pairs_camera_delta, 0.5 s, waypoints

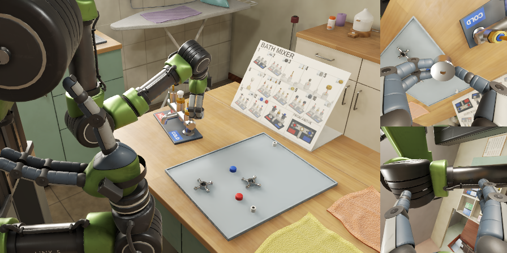R -192 0 496, -72 -56 -41, -69 64 33, 126, tips 0 -75 146, 12 74 147, -12 74 147. L 26 -42 1269, 0 85 52, 19 -51 84, 33, tips 0 26 129, 12 -25 130, -12 -24 130. Base. Camera 1666, 0 -85 -53

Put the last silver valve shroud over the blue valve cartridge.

R: position x=+0 y=+0 z=+0 index index_x=+0 index_y=+0 index_z=+0 middle middle_x=+0 middle_y=+0 middle_z=+0 | L: position x=-30 y=-89 z=+86 rotation rx=+0.5 ry=-0.5 rz=-0.2 grip=-14 thumb thumb_x=+0 thumb_y=-5 thumb_z=-1 index index_x=+0 index_y=+5 index_z=-2 middle middle_x=+0 middle_y=+3 middle_z=-1 | base forward=+0 left=+0 turn_left=+0.0
